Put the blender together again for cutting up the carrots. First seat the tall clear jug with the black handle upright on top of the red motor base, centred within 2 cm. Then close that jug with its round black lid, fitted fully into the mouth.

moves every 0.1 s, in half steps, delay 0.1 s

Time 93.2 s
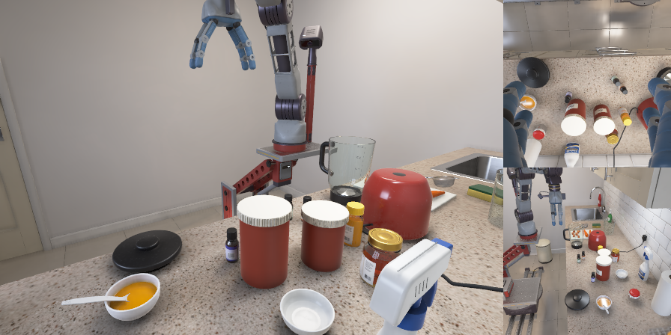C517 R482483425500600500585500553126t518426647i518574647m482574647r482426647e522431509

hold
B500505500
B500518500
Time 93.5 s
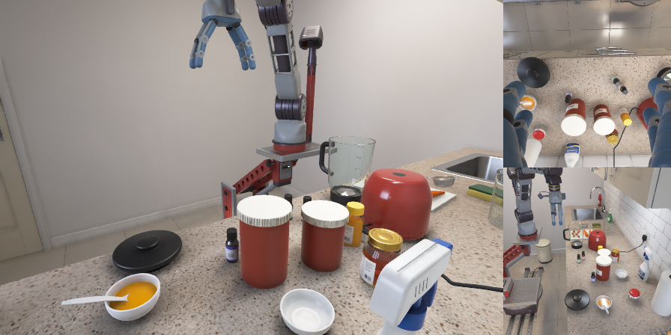C517 R482483425500600500585500553126t518426647i518574647m482574647r482426647e522431509

B500534500
B500548500
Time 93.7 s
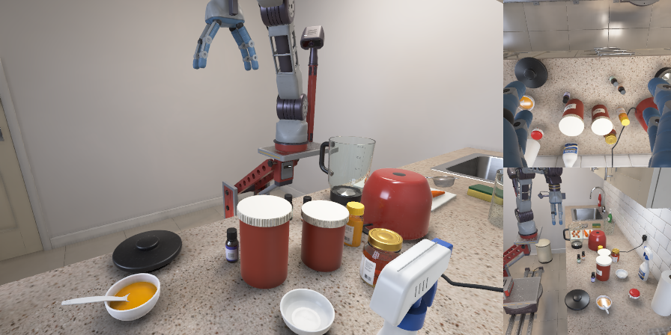C517 R485484427500600500585499553126t518426647i518574647m482574647r482426647e524431510

B500554499
B500552499
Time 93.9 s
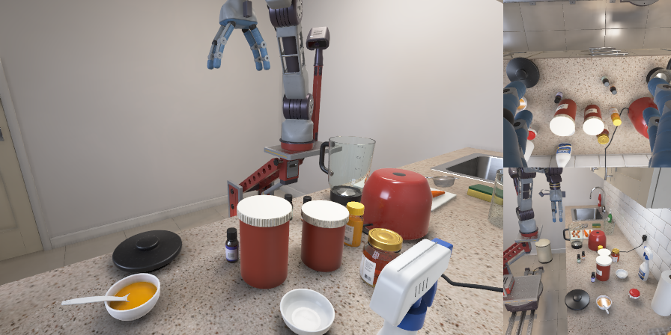C517 R494483433500600500585500553126t518426647i518574647m482574647r482426647e532431515

B500543499
B500528500
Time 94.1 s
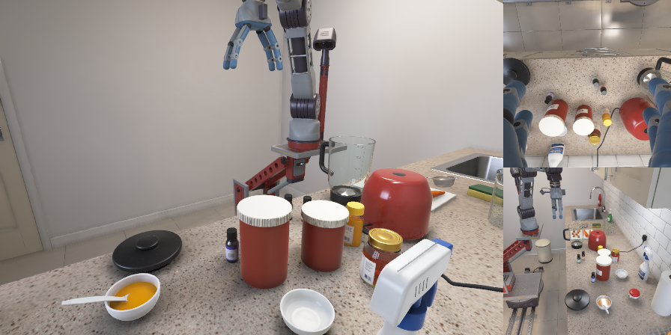C517 R503483438500600500585500553126t518426647i518574647m482574647r482426647e541431521

hold
hold
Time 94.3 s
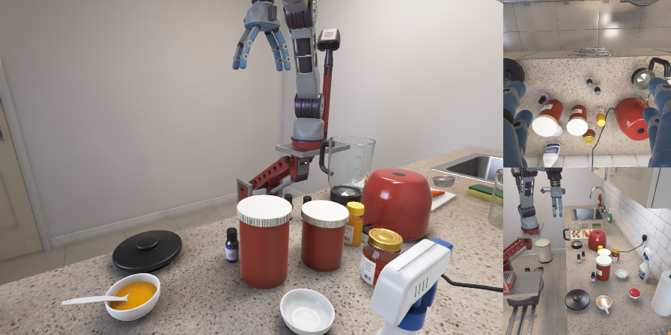C517 R508483441500600500585500553126t518426647i518574647m482574647r482426647e547430525

hold
hold
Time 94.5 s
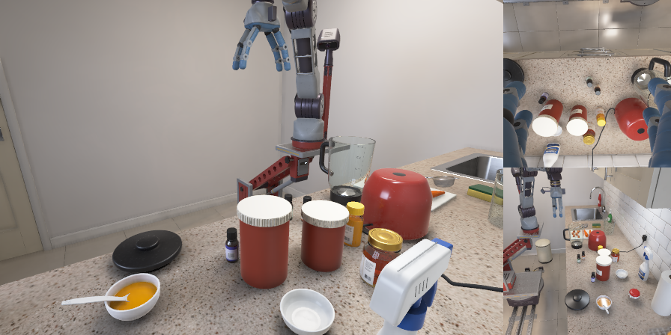C517 R507484441500600500585500553126t518426647i518574647m482574647r482426647e547430525

hold
hold
E503496
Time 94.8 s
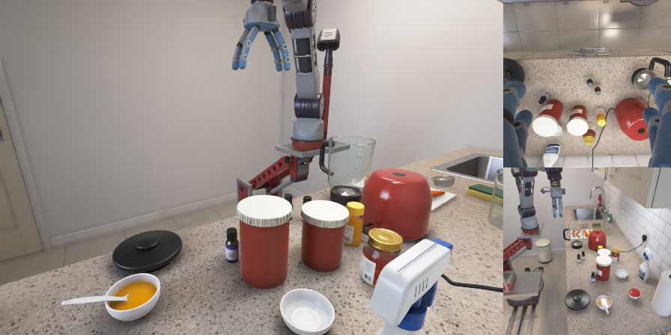C517 R507483441500600500585500553126t518426647i518574647m482574647r482426647e547431525

E516476
E537447
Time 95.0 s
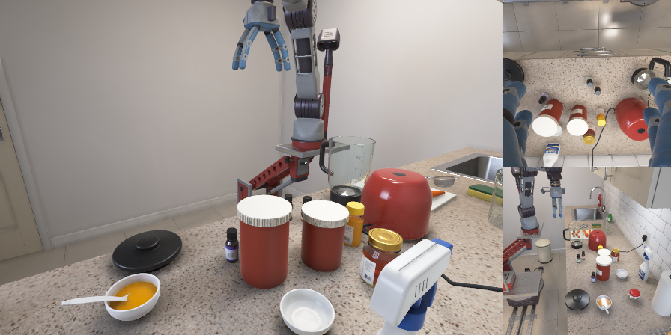C517 R507483441500600500585500553126t518426647i518574647m482574647r482426647e547431525

E556419
E564408
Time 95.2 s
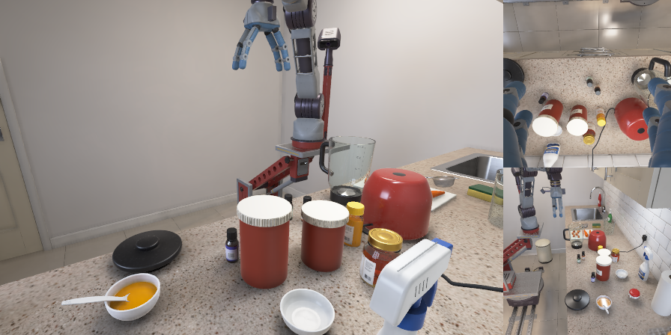C517 R507483441500600500585500553126t518426647i518574647m482574647r482426647e547431525

E556420
E536448
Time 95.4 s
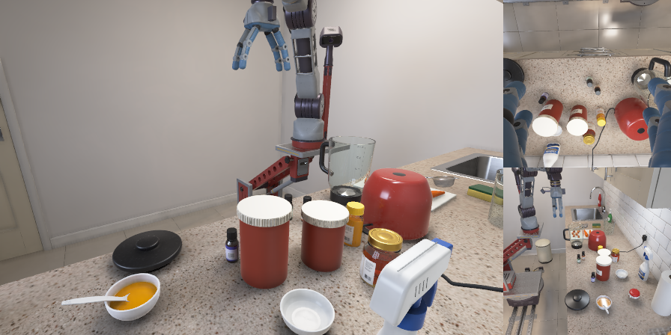C517 R507483441500600500585500553126t518426647i518574647m482574647r482426647e547431525

hold
hold
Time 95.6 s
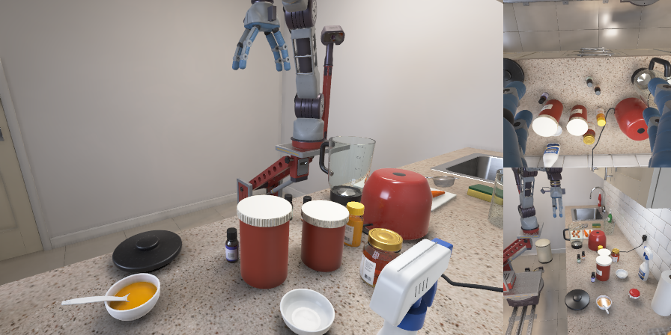C517 R507483441500600500585500553126t518426647i518574647m482574647r482426647e547431525

hold
hold
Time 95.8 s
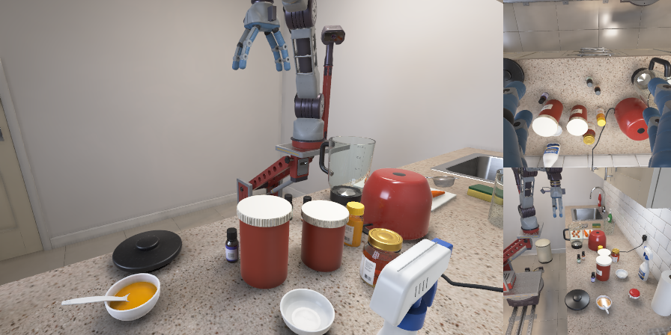C517 R507483441500600500585500553126t518426647i518574647m482574647r482426647e547431525

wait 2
Rt500499500i500501500m500501500r500499500
Rt500494497i500507497m500507497r500493497
Rt500484490i500516491m500516491r500484491
Rt500478484i500523485m500523485r500477485
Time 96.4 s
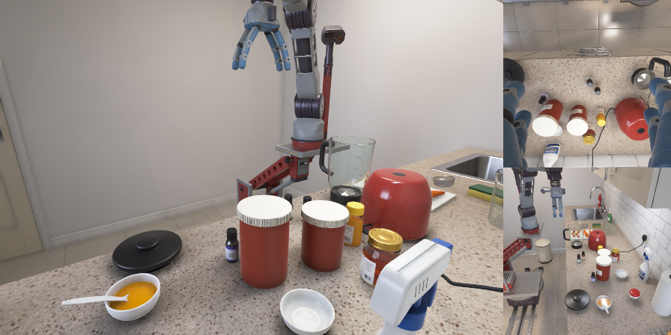C517 R507483441500600500585500553126t518424646i518576646m482576646r482424646e547431525

Rt500480484i500522485m500522485r500478485
hold
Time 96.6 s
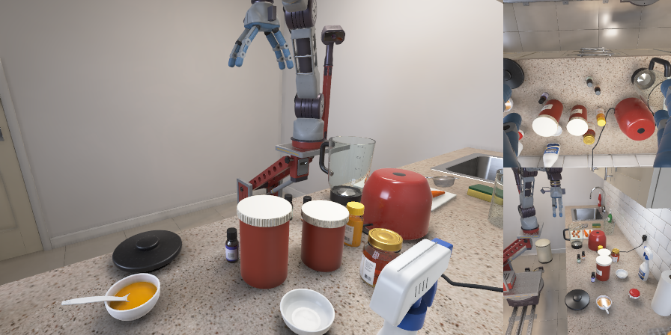C517 R507483441500600500585500553126t518410637i518588639m482588639r482412639e547431525

Ri500506495m500506495r500494495
Rt500499499
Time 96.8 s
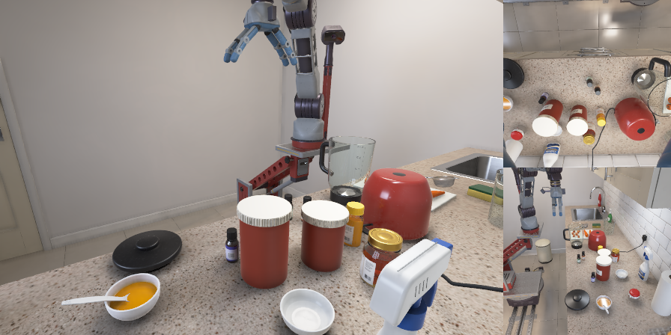C517 R507483441500600500585500553126t518400628i518601630m482601630r482399630e547431525

hold
R502502502502504498500t500503502i500498501m500498501r500502501
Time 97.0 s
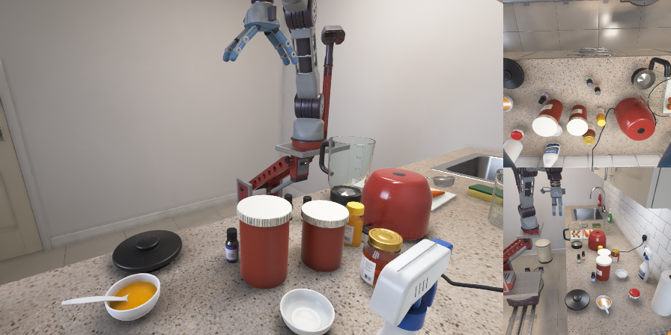C517 R507483441500600500585500553126t518399627i518602629m482602629r482398629e547431525

R513508507503514494500t500505504i500495503m500495503r500505503
R523518512507526487500t500505504i500494504m500494504r500506504
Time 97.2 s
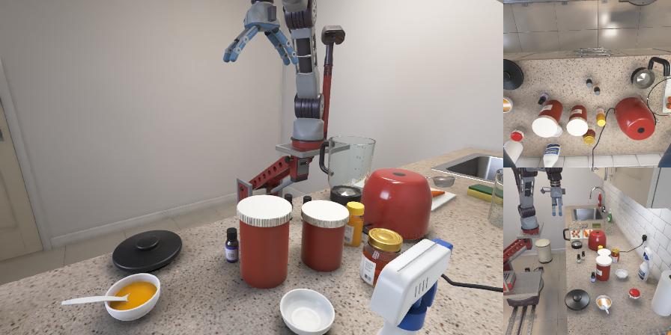C517 R507484441501600501586498551126t518401628i518600630m482600630r482400630e547431525

R536526518510540481500t500502502
R542532520513550474500i500499500m500499500r500501500
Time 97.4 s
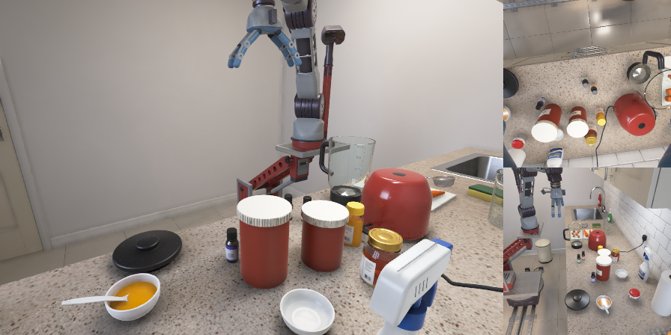C517 R510486443507600503591493542126t518404631i518597632m482597632r482403632e547431525

R547534523515556472500t500502501i500497502m500497502r500503502
R547536523517556472500t500501501i500500499m500500499r500500499
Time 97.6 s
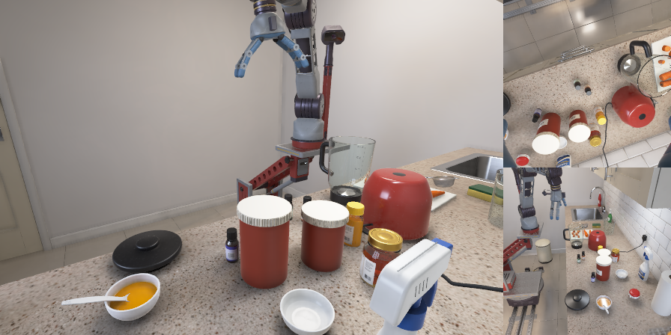C517 R515489445517598506596482523126t518404631i518596633m482596633r482404633e547430526

R549536525517556472500t500501501i500501500m500501500r500499500
R549534525519556470500i500501500m500501500r500499500
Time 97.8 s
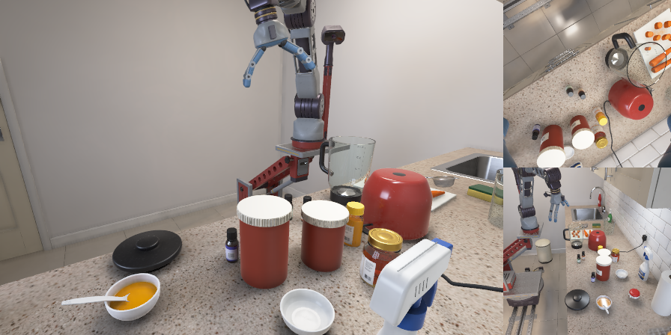C517 R521493447527596507596472502126t518405632i518594633m482594633r482406633e546430526

R549532527521558470500
R547534525521556472500
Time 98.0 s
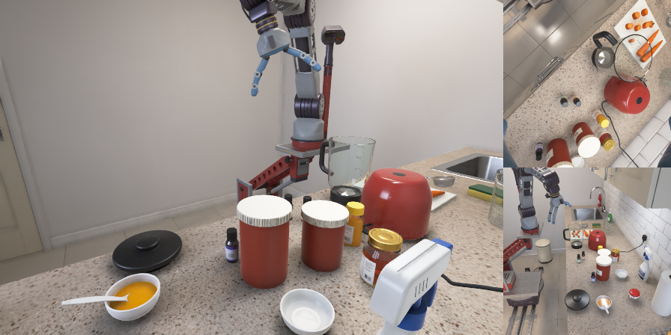C517 R526496450539592507591463480126t518405632i518596633m482596633r482404633e546429528

R547534525521556472500
R547534525523554471500
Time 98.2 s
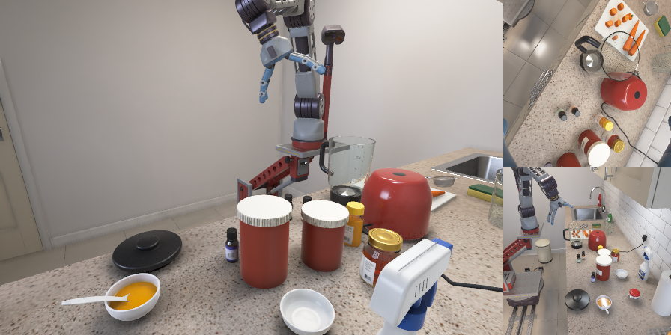C517 R532500453549587505581457460126t518405632i518596633m482596633r482404633e546428530

R549534525525554471500
R549534523525554473500
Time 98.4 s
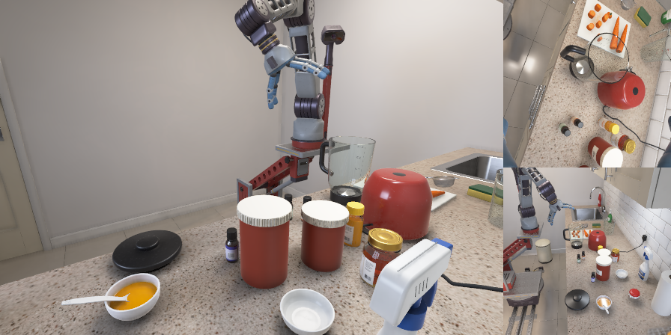C517 R537503455558581502566454441126t518405632i518596633m482596633r482404633e546427532

R546536521525554473500
R546538519525554473500
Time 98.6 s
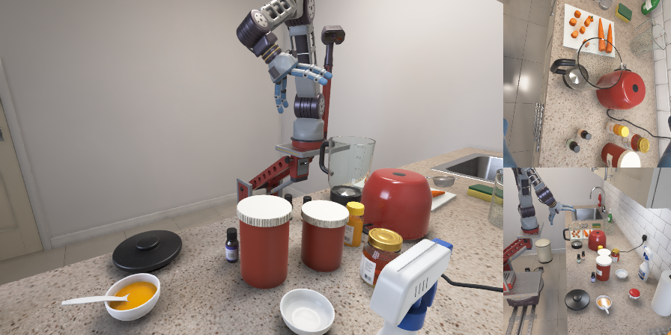C517 R542507457566575497549454425126t518405632i518596633m482596633r482404633e546426534

R544540518525554473500
R544540518526554475500
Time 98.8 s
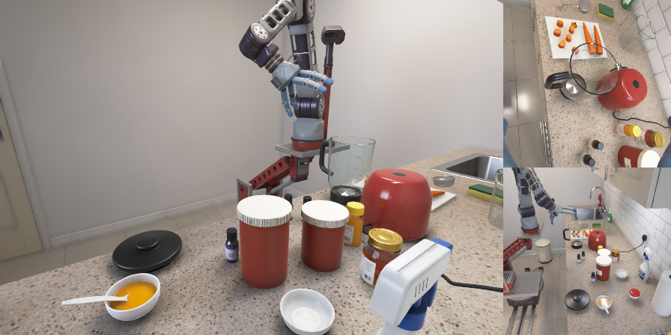C517 R547510459571569490528458414126t518405632i518596633m482596633r482404633e547425536

R540540514524550475500
R537538510522548478500
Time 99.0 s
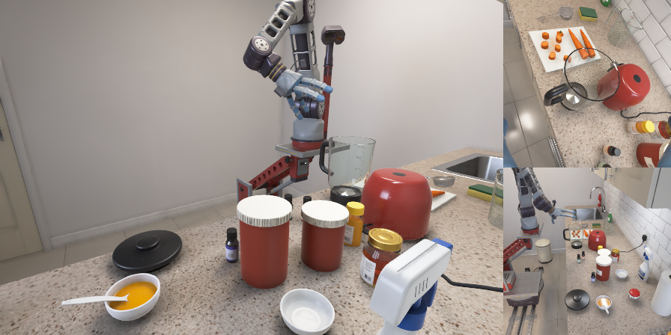C517 R552514461575564482507465407126t518405632i518596633m482596633r482404633e547424538

R533538507522546480500
R533536507520542480500
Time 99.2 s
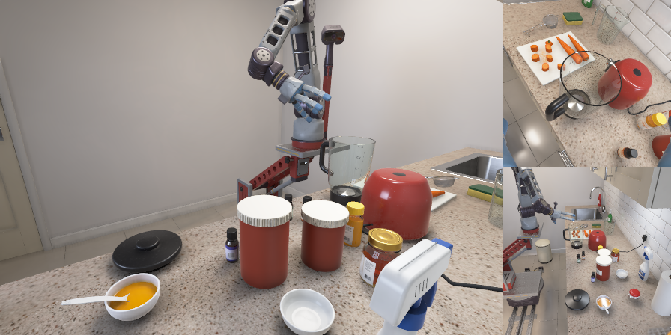C517 R555518461576559474489473404126t518405632i518596633m482596633r482404633e548424540

R530536503516538482500
R528534501514536484500
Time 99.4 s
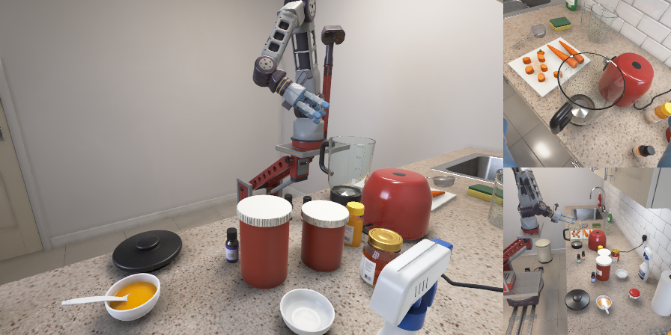C517 R559522461576556467473481406126t518405632i518596633m482596633r482404633e549423540

R526532499512534485500
R522532498511534487500
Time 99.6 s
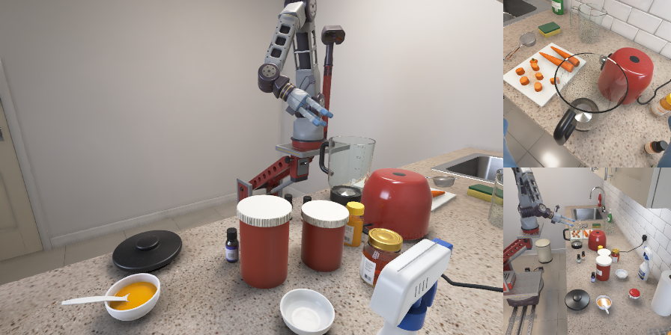C517 R562525461574554460460487409126t518405632i518596633m482596633r482404633e549423541

R522532498509532489500
R522532498507528491500
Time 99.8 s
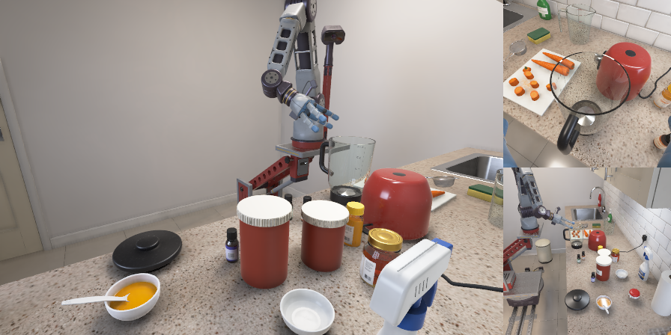C517 R564529461572552453449493414126t518405632i518596633m482596633r482404633e550423540

R518532496505524491500
R516526496503520494500
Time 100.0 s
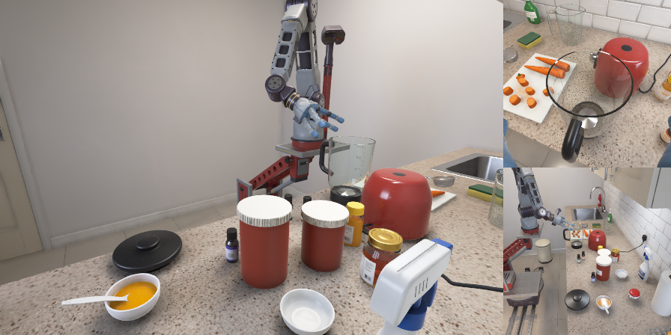C517 R566532460569551448441497419126t518405632i518596633m482596633r482404633e550423540

R514522497504518496500
R512516497502512498500
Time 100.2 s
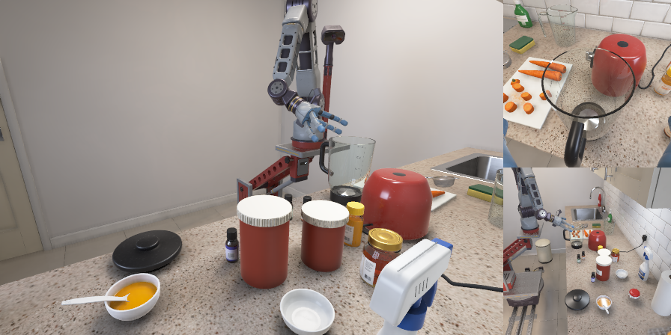C517 R567535459566550444435499424126t518405632i518596633m482596633r482404633e550423539

R504510500
R500502500500502500500
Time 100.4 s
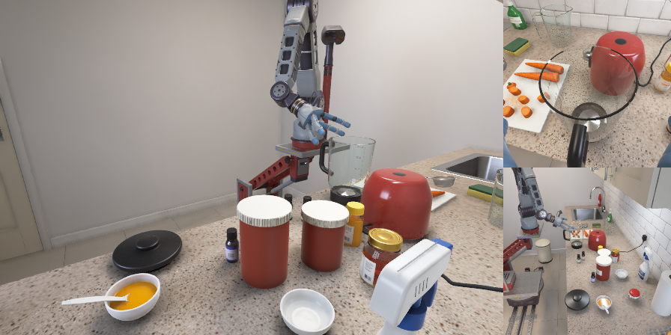C517 R568536459564550441432500426126t518405632i518596633m482596633r482404633e551424538

hold
hold
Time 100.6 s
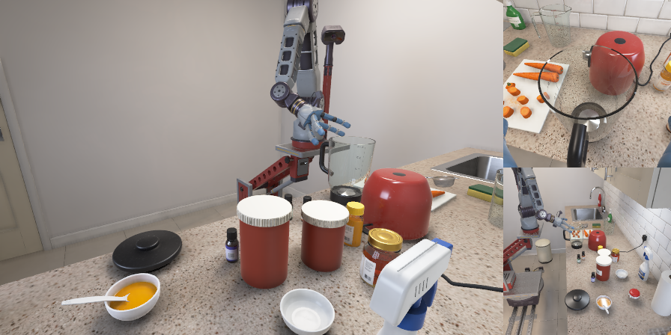C517 R568536459564550441432500427126t518405632i518596633m482596633r482404633e551424538

R515512488t500503502i500499500m500499500r500501500
R530524475t500506505i500495502m500495502r500505502
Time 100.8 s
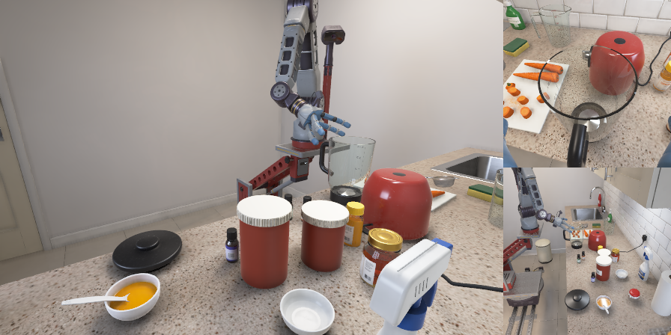C517 R568536459564550441432500427126t518405632i518596633m482596633r482404633e551424538

R537532466t500509507i500492505m500492505r500508505
R533528468t500506505i500490507m500490507r500510507
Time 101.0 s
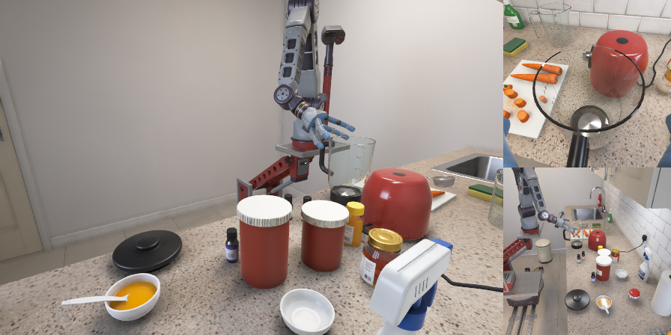C517 R572540456564550441432500427126t518409636i518592635m482592635r482408635e551425535

R529524471t500504503i500495504m500495504r500505504
R526520477t500504503i500495504m500495504r500505504
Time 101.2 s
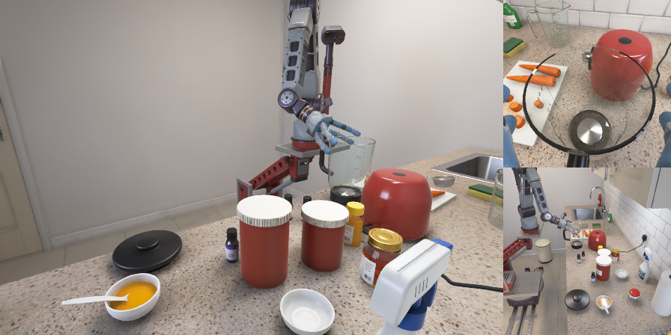C517 R575542452564550441432500427126t518414639i518587639m482587639r482413639e552427530

R515512486t500505503i500492504m500492504r500508504
R506504495t500501500i500498501m500498501r500502501
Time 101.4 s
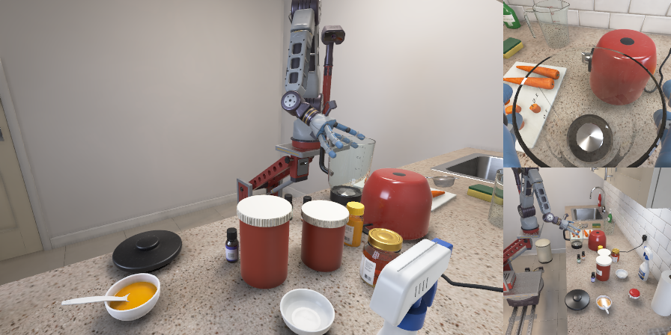C517 R578544450564550441432500427126t518416641i518585641m482585641r482415641e553428527

Rt500501500
Ri500500501m500500501r500500501
Rt500504503i500495503m500495503r500505503
